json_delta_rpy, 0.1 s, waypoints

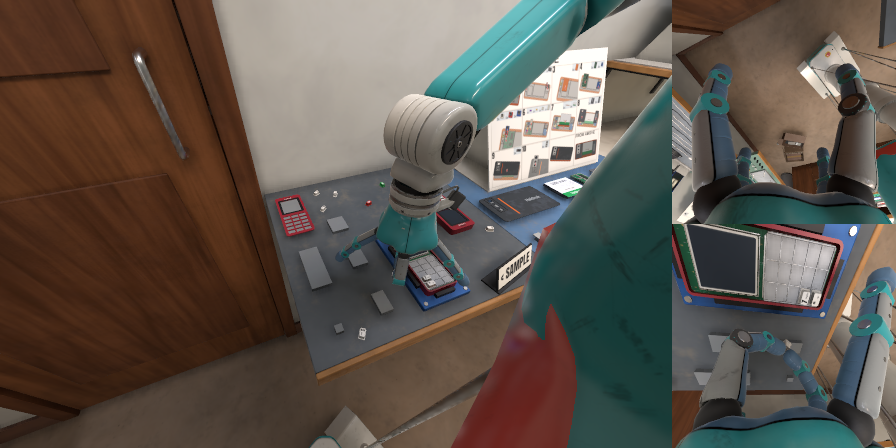R 227 -288 846, -8 7 -99, -49 86 10, 2, tips 0 -7 112, 93 0 111, 0 8 112, -93 0 110. L 452 200 1199, 0 0 -100, 0 -100 0, 126, tips 0 73 123, 73 0 123, 0 -73 123, -73 0 123. Base. Head -45 43. Camera 135 -59 1163, 52 -52 -68, -71 -71 0

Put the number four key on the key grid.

{"right": {"position": {"x": -7.8, "y": -16.0, "z": 0.0}, "rotation": {"roll": 0.4, "pitch": 0.9, "yaw": 13.3}, "grip": 0.00, "thumb": {"thumb_x": 0.0, "thumb_y": 1.1, "thumb_z": -0.8}, "index": {"index_x": 0.8, "index_y": 0.0, "index_z": -0.8}, "middle": {"middle_x": 0.0, "middle_y": -2.0, "middle_z": -1.4}, "ring": {"ring_x": -0.9, "ring_y": 0.0, "ring_z": -0.4}}, "left": {"position": {"x": 0.2, "y": -0.1, "z": 0.4}, "rotation": {"roll": 0.1, "pitch": -0.1, "yaw": 0.0}}, "head": {"pan": 0.3, "tilt": -0.1}}
